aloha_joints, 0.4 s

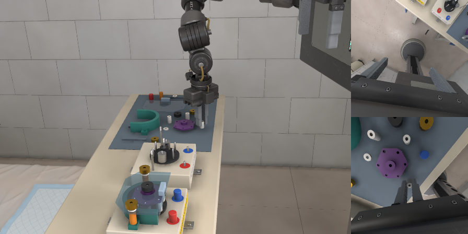R joints 95 39 -125 122 -60 -14 51, 407 -279 31, 0 0 -100, -89 -46 0, 13. L joints 143 27 -83 144 -59 51 -135, 256 141 403, 0 0 -100, 0 -100 0, 110. Torso joints 828. Base. Camera 684 932 623, -14 -90 -42, -98 18 -4
[2.504, 0.471, -1.444, 2.511, -1.037, 0.887, -2.356, 1.00, 1.654, 0.682, -2.184, 2.137, -1.052, -0.236, 0.898, 0.12, 0.828, 0.000, 0.000, 0.000]

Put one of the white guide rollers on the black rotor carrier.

[2.502, 0.472, -1.444, 2.513, -1.037, 0.884, -2.355, 1.00, 1.739, 0.545, -2.139, 2.047, -1.076, -0.086, 0.780, 0.00, 0.829, 0.000, 0.000, 0.000]
